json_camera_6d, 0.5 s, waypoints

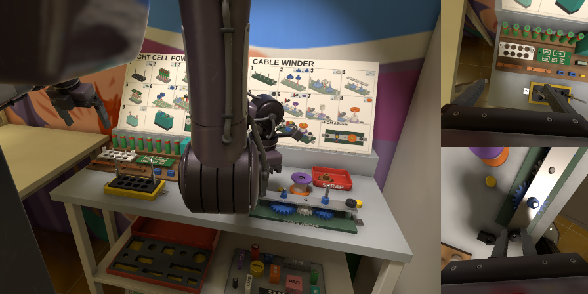R 100 107 698, -1 90 43, 34 41 -85, 22. L -383 -70 775, 6 70 71, 98 8 -17, 110. Base. Camera 457, 1 -90 -43
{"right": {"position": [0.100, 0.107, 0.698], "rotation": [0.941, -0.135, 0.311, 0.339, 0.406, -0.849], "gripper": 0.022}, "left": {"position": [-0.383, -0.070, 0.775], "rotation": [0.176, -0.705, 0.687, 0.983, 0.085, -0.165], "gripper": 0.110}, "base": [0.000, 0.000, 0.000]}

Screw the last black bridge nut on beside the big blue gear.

{"right": {"position": [0.100, 0.106, 0.697], "rotation": [0.946, -0.129, 0.298, 0.325, 0.409, -0.853], "gripper": 0.043}, "left": {"position": [-0.383, -0.070, 0.775], "rotation": [0.181, -0.698, 0.693, 0.982, 0.092, -0.163], "gripper": 0.110}, "base": [0.000, 0.000, 0.000]}
